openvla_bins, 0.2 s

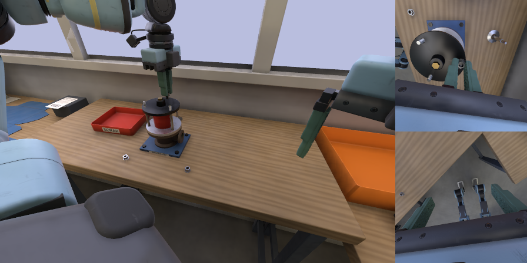R 196 48 192, 0 81 58, 70 42 -58, 110. L -96 -127 492, 0 81 59, 48 -52 71, 12. Camera 358, 0 -81 -58

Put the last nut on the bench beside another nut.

128 128 128 128 128 128 255 129 122 123 128 132 131 1
